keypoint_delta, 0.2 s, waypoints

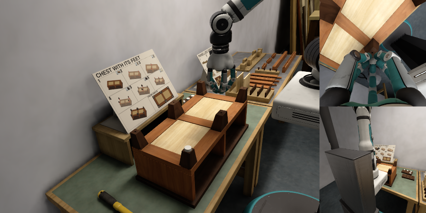R 200 381 846, 1 100 1, 67 1 -74, 19, tips 0 -17 146, 17 -4 147, 10 14 147, -11 14 147, -17 -6 147. Base. Camera 1457, -5 46 89, 99 11 0

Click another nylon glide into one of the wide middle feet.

R501524479508499486489499509t500503498i494501497m497495497r503495497l506502497 B500500500
